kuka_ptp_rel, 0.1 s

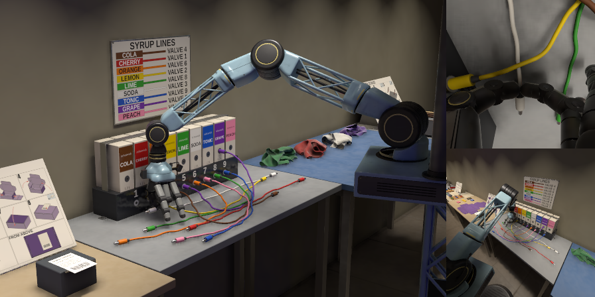R joints 9 64 31 72 -32 53 -119, 870 132 33, -2 4 -100, -83 55 4, 0, tips 0 -13 158, 30 106 171, 0 9 160, -30 105 171. Torso joints 583. Base. Camera -79 2043 781, 34 -91 -24, -94 -35 0

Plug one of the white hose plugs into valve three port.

PTP_REL {A1 0.59, A2 -1.47, A3 -0.10, A4 0.90, A5 1.66, A6 0.24, A7 2.95}
GRIP(0.2)
